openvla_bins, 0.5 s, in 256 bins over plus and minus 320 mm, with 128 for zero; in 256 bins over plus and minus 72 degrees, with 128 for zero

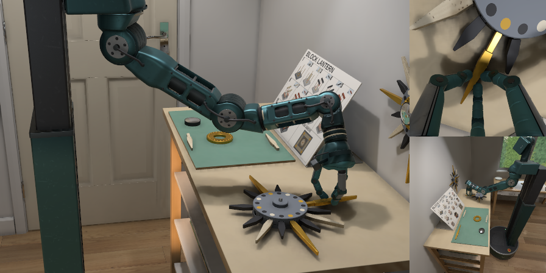R 337 159 1487, -2 93 37, -24 -37 90, 17, tips 0 -20 153, 12 7 152, -14 8 152. Base. Camera 742, 2 -92 -39

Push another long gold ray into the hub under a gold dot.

117 129 124 128 128 128 3 128 128 128 128 128 128 128 128 128 128 128 128
